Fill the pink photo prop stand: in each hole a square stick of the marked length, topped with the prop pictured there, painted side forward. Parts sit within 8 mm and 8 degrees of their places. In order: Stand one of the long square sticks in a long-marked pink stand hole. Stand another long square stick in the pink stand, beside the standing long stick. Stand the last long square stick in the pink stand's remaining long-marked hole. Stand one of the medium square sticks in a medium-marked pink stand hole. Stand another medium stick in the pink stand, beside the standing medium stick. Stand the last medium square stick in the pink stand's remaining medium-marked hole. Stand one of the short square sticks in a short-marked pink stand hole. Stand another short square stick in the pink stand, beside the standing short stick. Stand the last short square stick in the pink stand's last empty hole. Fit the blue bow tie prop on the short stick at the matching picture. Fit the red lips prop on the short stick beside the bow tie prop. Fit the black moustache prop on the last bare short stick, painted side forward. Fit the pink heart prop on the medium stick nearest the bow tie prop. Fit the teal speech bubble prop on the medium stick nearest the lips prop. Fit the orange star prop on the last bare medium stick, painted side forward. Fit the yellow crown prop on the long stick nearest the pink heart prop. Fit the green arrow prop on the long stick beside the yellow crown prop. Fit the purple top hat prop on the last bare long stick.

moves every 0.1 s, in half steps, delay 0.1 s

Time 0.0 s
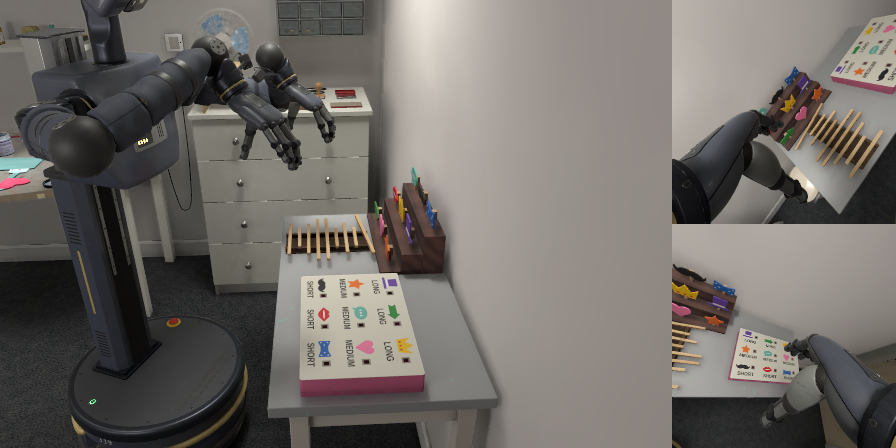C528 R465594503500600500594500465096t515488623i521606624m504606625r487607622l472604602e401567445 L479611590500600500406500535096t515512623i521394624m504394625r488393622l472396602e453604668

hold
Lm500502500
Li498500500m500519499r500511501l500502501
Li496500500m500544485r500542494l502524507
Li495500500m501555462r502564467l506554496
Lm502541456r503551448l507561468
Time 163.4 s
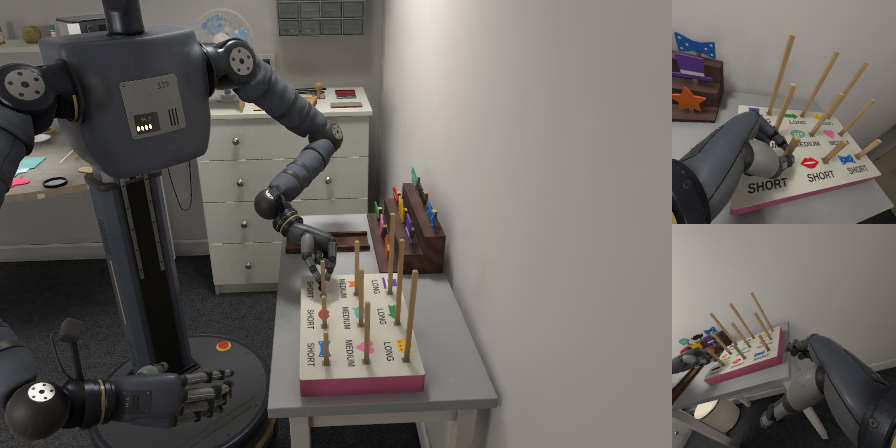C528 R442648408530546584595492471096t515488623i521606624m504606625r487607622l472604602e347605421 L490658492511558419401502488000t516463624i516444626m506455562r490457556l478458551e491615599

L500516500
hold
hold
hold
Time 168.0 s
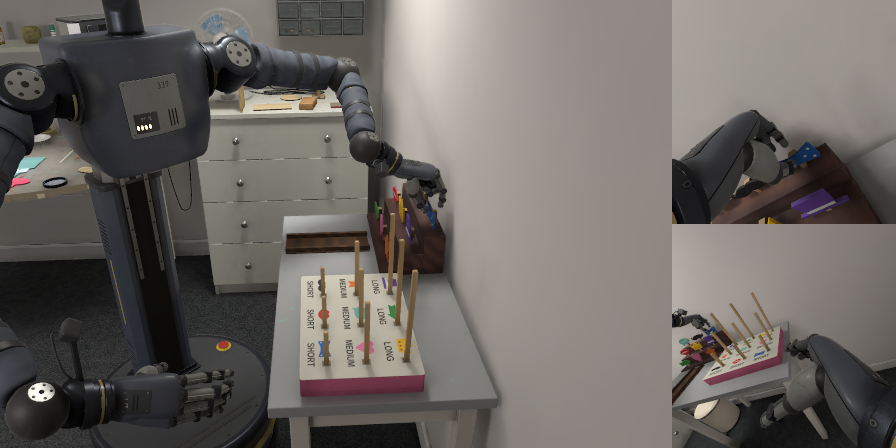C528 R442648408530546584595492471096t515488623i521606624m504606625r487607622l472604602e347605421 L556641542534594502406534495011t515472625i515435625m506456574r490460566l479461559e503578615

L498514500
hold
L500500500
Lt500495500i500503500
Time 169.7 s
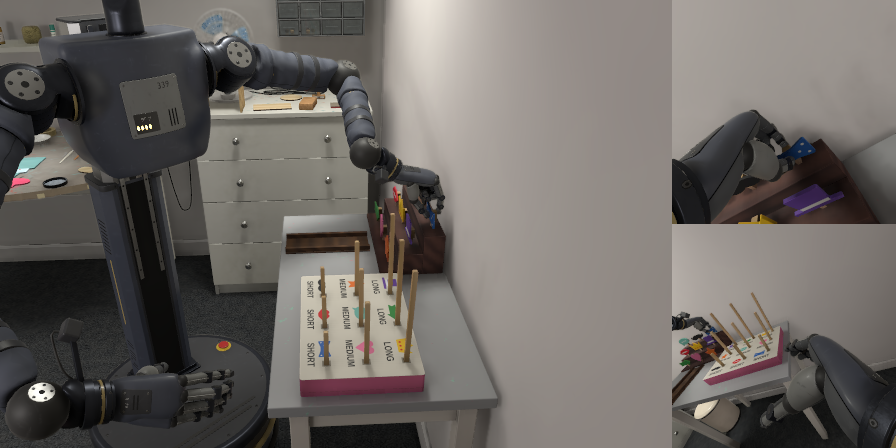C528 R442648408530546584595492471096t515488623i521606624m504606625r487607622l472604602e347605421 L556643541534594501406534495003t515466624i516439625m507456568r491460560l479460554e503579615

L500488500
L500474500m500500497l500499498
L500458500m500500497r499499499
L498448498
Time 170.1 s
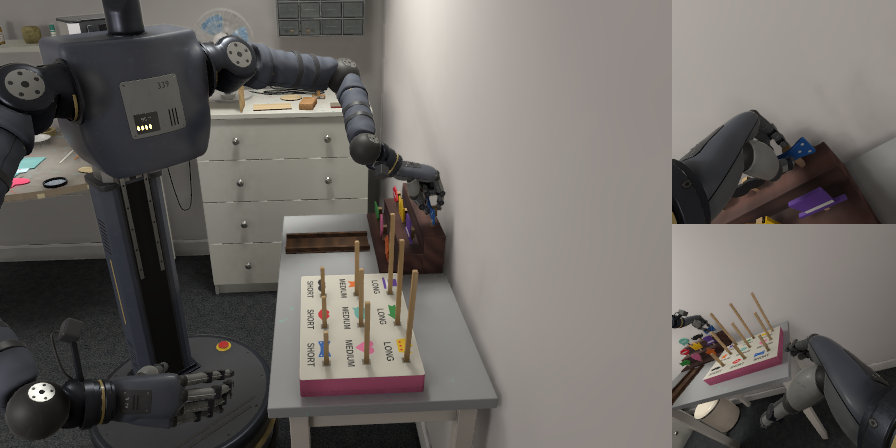C528 R442648408530546584595492471096t515488623i521606624m504606625r487607622l472604602e347605421 L556639541534594501406534495004t515467624i516440625m507456565r491459557l478459552e503578615

L489450491
L474458482m500499499r500499499l500499499
L451466464500500502500e512506479
L431472448e517528464
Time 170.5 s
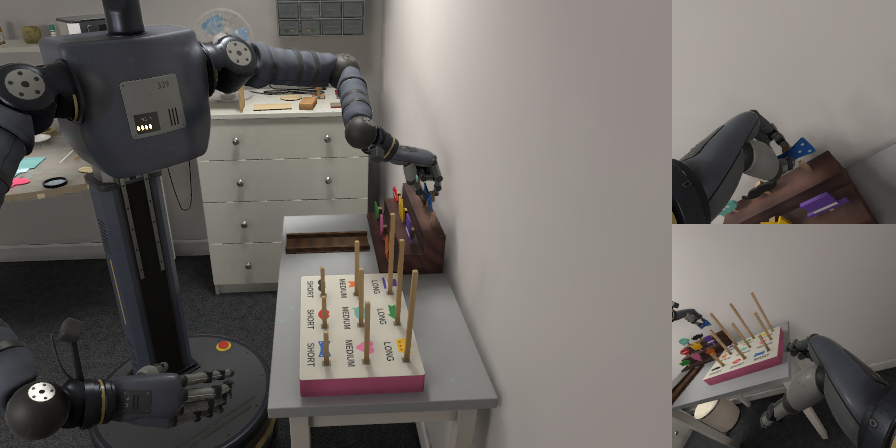C528 R442648408530546584595492471096t515488623i521606624m504606625r487607622l472604602e347605421 L552629539534594501406534495004t515466624i516440625m507455563r490458557l478458551e503575616

L421476440500500502500e520542448
L416478437
L418478431500500502500
L424482432
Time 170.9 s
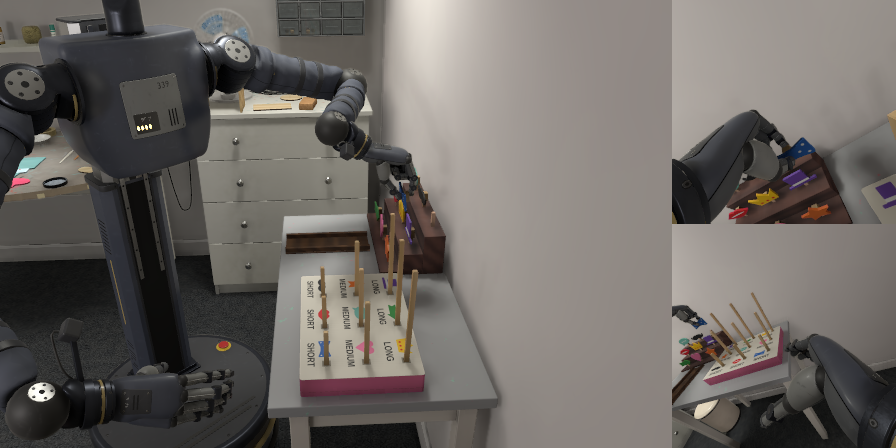C528 R442648408530546584595492471096t515488623i521606624m504606625r487607622l472604602e347605421 L532623523533594501406533495004t515466624i516440625m507455562r490458556l478458551e508586601

L445490448500500502500
L467496463e516504448
L476500472500500502500e532448455
L480498476e536424455
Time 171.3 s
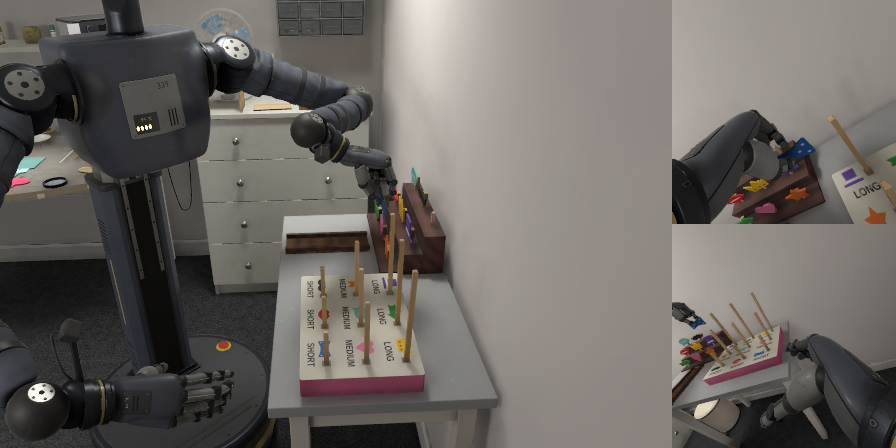C528 R442648408530546584595492471096t515488623i521606624m504606625r487607622l472604602e347605421 L523622514532595501405532495004t515466624i516440625m507455562r490458556l478458551e513587587

L482498479e528428455
L478498478500500502500e520440452
L471498466e517444434
L455502442500500504500e513430393
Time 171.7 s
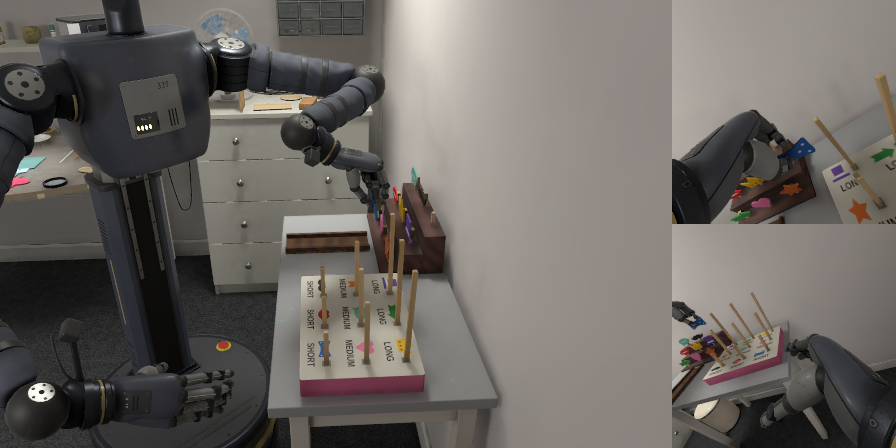C528 R442648408530546584595492471096t515488623i521606624m504606625r487607622l472604602e347605421 L518621508531595501405531495004t515466624i516440625m507455562r490458556l478458551e518573575

L443504419e503434365
L440504409e484456359
L442510407500500502500e473478372
L448514406500500504500e466500388
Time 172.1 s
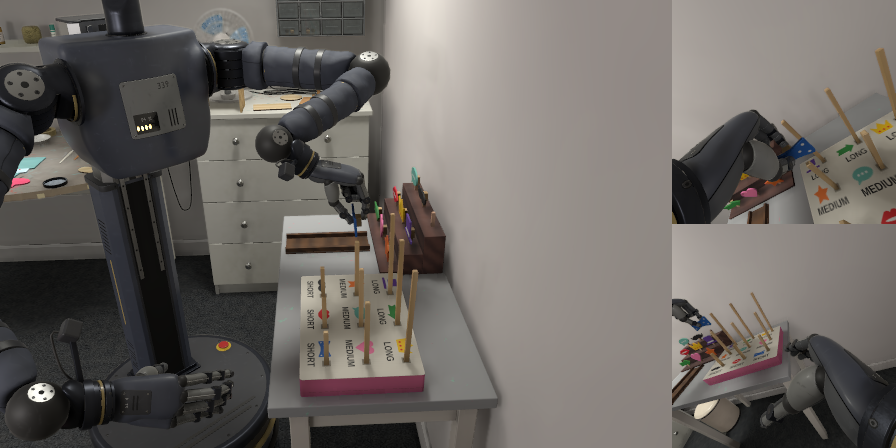C528 R442648408530546584595492471096t515488623i521606624m504606625r487607622l472604602e347605421 L505623489530595501405530495004t515466624i516440625m507455562r490458556l478458551e515562546

L454518404e462516401
L462522401e456522409
L469528398498500502500e453520418
L477532398498500504500
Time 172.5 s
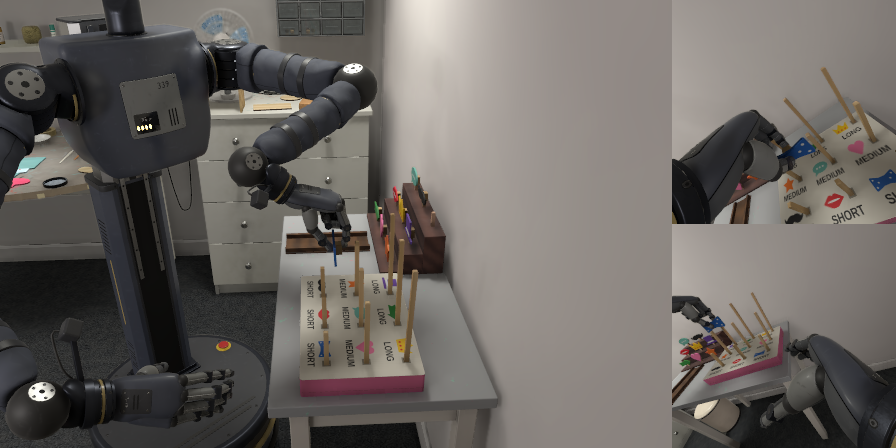C528 R442648408530546584595492471096t515488623i521606624m504606625r487607622l472604602e347605421 L497628467528596502404528494004t515466624i516440625m507455562r490458556l478458551e506566525

L483534399
L489536399
L492538406498502502500
L493538422
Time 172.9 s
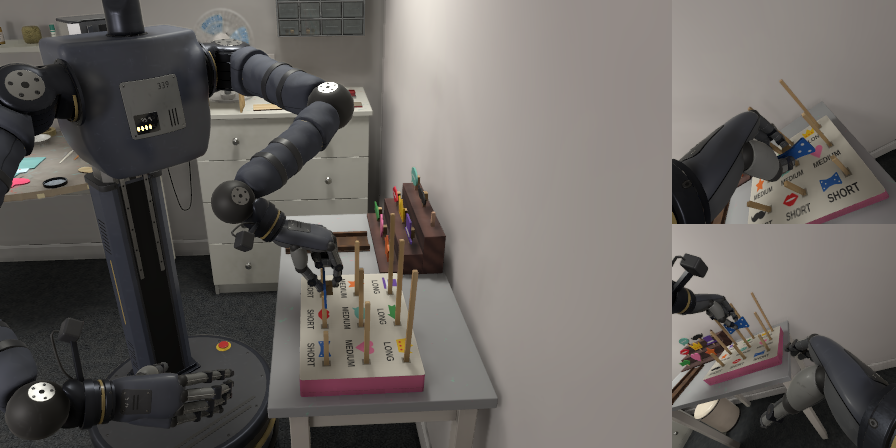C528 R442648408530546584595492471096t515488623i521606624m504606625r487607622l472604602e347605421 L494635447527596502404527494004t515466624i516440625m507455562r490458556l478458551e496571513

L495538446
L500534472e473532486
L501526492e490528501
hold
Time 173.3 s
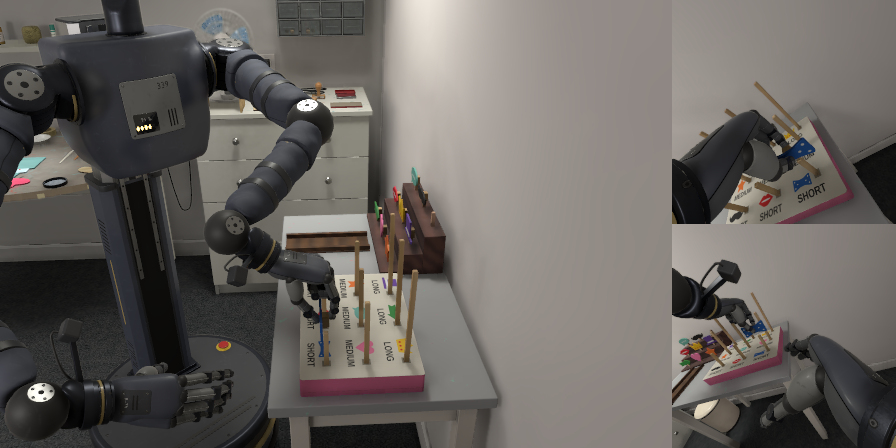C528 R442648408530546584595492471096t515488623i521606624m504606625r487607622l472604602e347605421 L492643437526597502404526495004t515466624i516440625m507455562r490458556l478458551e486577506

L502502502
hold
hold
hold
L500506502
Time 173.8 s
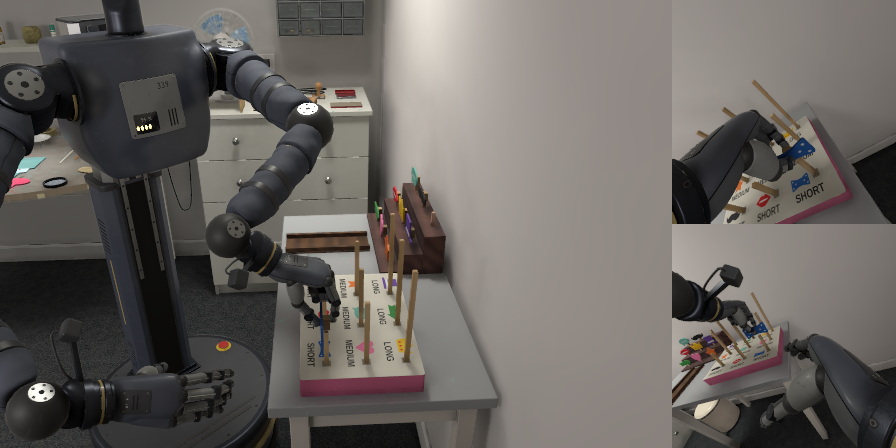C528 R442648408530546584595492471096t515488623i521606624m504606625r487607622l472604602e347605421 L493644437526597501404526495004t515466624i516440625m507455562r490458556l478458551e486579506

L500512502498500502500e501518506
L500514500e499526506
L502514500e496522504
L500514500e496518504
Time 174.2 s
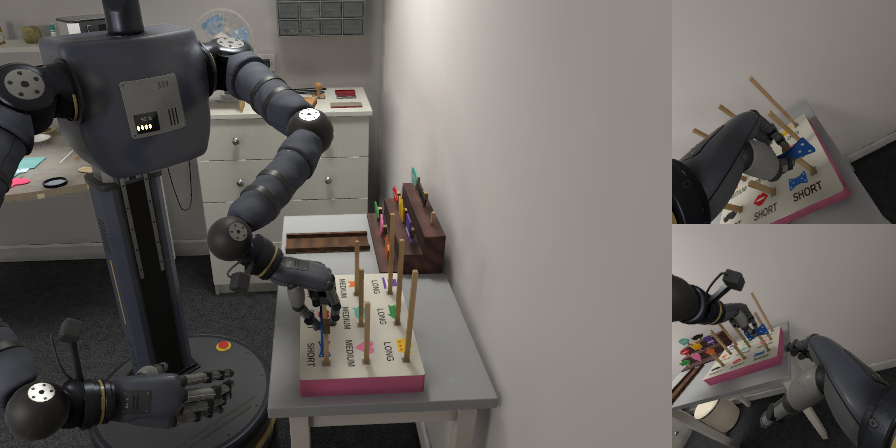C528 R442648408530546584595492471096t515488623i521606624m504606625r487607622l472604602e347605421 L493646437525597500403525495004t515466624i516440625m507455562r490458556l478458551e485583507

L500512500e496516504
hold
hold
L500504502
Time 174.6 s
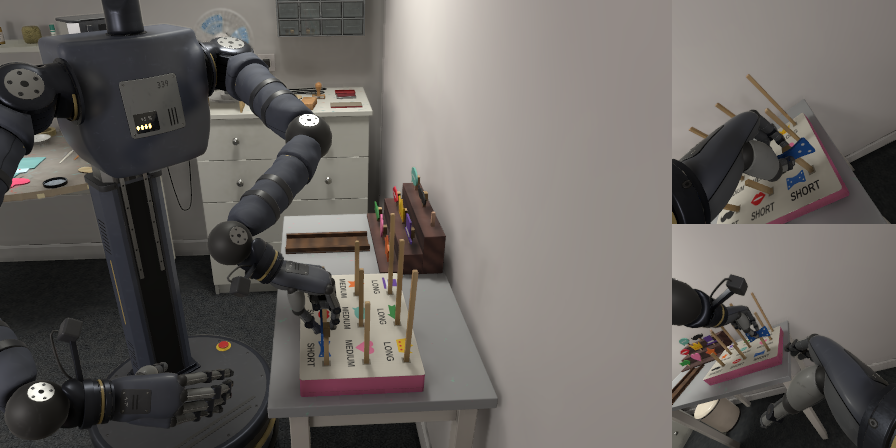C528 R442648408530546584595492471096t515488623i521606624m504606625r487607622l472604602e347604421 L493648437525597500403525495004t515466624i516440625m507455562r490458556l478458551e485585508

hold
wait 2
L502508502498500504500
L504514504497500506500
L504518504497500508500
